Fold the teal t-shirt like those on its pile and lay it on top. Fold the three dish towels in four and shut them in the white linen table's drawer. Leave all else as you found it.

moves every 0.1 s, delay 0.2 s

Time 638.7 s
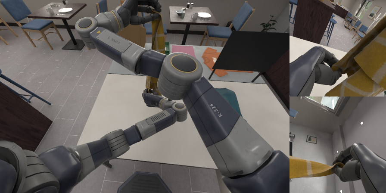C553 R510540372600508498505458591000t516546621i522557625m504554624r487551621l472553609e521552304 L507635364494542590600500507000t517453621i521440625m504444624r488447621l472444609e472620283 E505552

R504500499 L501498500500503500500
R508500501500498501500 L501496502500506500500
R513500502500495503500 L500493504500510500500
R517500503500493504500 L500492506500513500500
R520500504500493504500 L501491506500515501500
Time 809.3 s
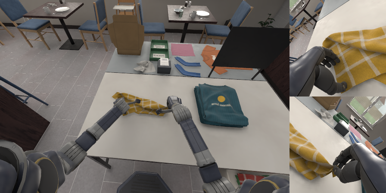C553 R539664357500597524501476597000t515544621i521556625m504557624r487553622l472555609e565633245 L462687366499600502537502407054t514488624i521419625m504418625r488419622l472417609e429626273 E505552

Lt501489498i500508499m500505499r500504500l500504500
Lt500495499m500505499r500505500l500505500
Lt500499501i500504500m500504500r500505500l500505500
L500501498t500502501i500501500r500503500
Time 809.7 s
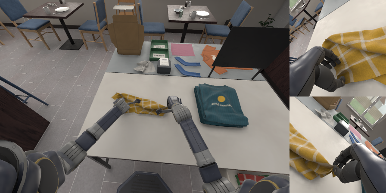C553 R539664356500597524501476597000t515544621i521556625m504557624r487553622l472555609e565633245 L462687366499600502537502407035t516473623i521425625m504423625r488425622l472423609e429626273 E505552

Lt500506501i500498500m500500501r500499500l500499500
Lt499509501i500497500m500498500r500495500l500495500
Lt499509501i500496501m500498500r500494500l500494500
Lt500509501m500498500r500496500l500496500
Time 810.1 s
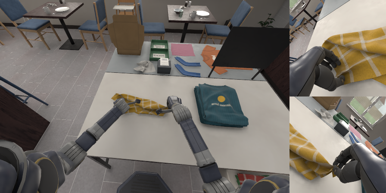C553 R539664356500597524501476597000t515544621i521556625m504557624r487553622l472555609e565633245 L462687366499600502537502407031t516473623i521428625m504426625r488429622l472427609e429626273 E505552

Lt500508501i500497501
Lt500504501i499500500m500501500r500502500l500502500
Lt501500500i500501500m500500501r500503500
Lt501493499i500504499m500501500r500506500l500506500
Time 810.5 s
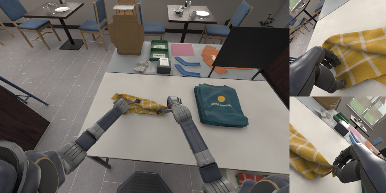C553 R539664357500597524501476597000t515544621i521556625m504557624r487553622l472555609e565633245 L462687366499600502536502407042t515481624i521425626m504424625r488424622l472422609e429626273 E505552

Lt501487498i500506499m500502499
Lt501485498i500507499m500503499
Lt501490498r500502500l500502500
Lt500497500m500503500r500503500l500503500
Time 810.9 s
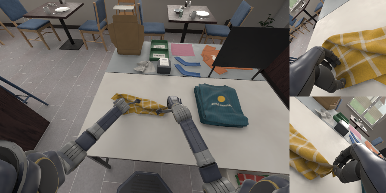C553 R539664357500597524501476597000t515544621i521556625m504557624r487553622l472555609e565633245 L462687366499600502537502407035t515477624i521428625m504426625r488429622l472427609e429626273 E505552

Lt500502501r500504500l500504500
Lt499503501i500501500r500502500l500502500
Lt499505501i500499500m500500501r500499500l500499500
Lt499507502i500499501m500501501r500497500l500497500
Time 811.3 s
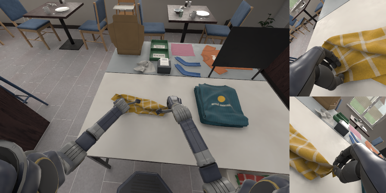C553 R539664356500597524501476597000t515544621i521556625m504557624r487553622l472555609e565633245 L462687366499600502537502407023t516468622i521432624m504429624r488432622l472430609e429626273 E505552

Li500498501r500497500
Lt500500501r500503500l501503500
Lt501490498i500504499m500503499
Lt502484495i500508498m500505498r500505500l500504500
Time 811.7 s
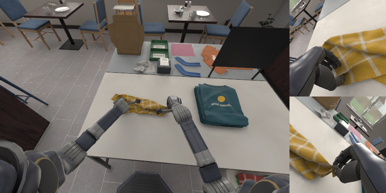C553 R539664356500597524501476597000t515544621i521556625m504557624r487553622l472555609e565633245 L462686366499600502537502407027t515472624i521431625m504430625r488430622l472429609e429626273 E505552

Lt501489497i500506499m500504499l500503500
Lt500498500i500502500m500501500r500502500
Lt499505502i500498501l500502500
Lt499506502r500502500l500502500
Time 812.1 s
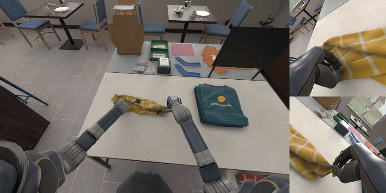C553 R539664356500597524501476597000t515544621i521556625m504557624r487553622l472555609e565633245 L462687365499600502537502407009t517459621i521437624m504434624r488435622l472433609e429626273 E505552

Lt499505502m500500501
Lt500504501i500498501
Lt500503501r500501500l500501500
Lr500501500
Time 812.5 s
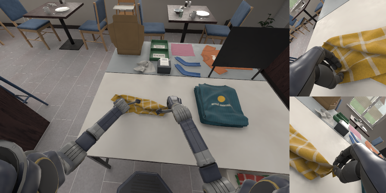C553 R539664356500597524501476597000t515544621i521556625m504557624r487553622l472555609e565633245 L462687365499600502537502407015t515465623i521436624m504434625r488438622l472436609e429626273 E505552

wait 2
Lt500503500r500499500l500499500
Lt500504501i500501501m500502501r500497500l500497500
Lt500504501
Lt500502501m500501500r500501500l500501500
Lt501491498i500504499m500502499r500505500l500505500
Lt501483495i500508497m500504498
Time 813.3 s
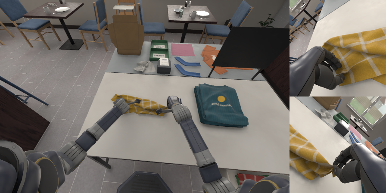C553 R539664357500597524501476597000t515544621i521556625m504557624r487553622l472555609e565633245 L462687366499600502536502407018t515470624i521437626m504436626r488436622l472434609e429626273 E505552

Lt501483494i500508497
Lt501487495i500507498m500504499r500502500l500502500
Lt501490496
Li500506498
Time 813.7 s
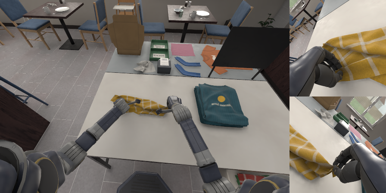C553 R539664356500597524501476597000t515544621i521556625m504557624r487553622l472555609e565633245 L462687365499600502537502407002t516458621i521442624m504439624r488441622l472439609e429626273 E505552

Lt501490496m500503499r500501500l500501500
Li499507498m500504499r500501500
Lt501490496
Lr500501500l500501500
Lt502489496i500508497m500504499r500501500
hold
Lt502488496r500501500l500501500
hold
Li499509497m500504499r500501500
Lt501488495l501501500
L500499499r500501500
L499496499501501500500i500510497m501505499
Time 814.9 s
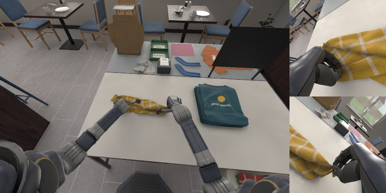C553 R539664356500597524501476597000t515544621i521556625m504557624r487553622l472555609e565633245 L462687365499600502536502407000t516456622i521441625m504441624r488444622l472442609e429626273 E505552

L499491499501502500500m501505498l500501500
L500485498501503501500i500511497r500501500
L500482498502504501500t501487494m500505498
L499482498504506501500i499511496l500501500
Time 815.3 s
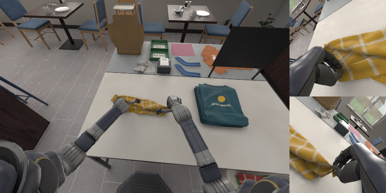C553 R539664356500597524501476597000t515544621i521556625m504557624r487553622l472555609e565633245 L461684365499600502535503406000t516456622i521442625m504442625r488445622l473443609e429626272 E505552

L497482498505507501500r500501500
L496482498505507501500t501486494
L495483498504508501500
L493483499505508501500e493501489
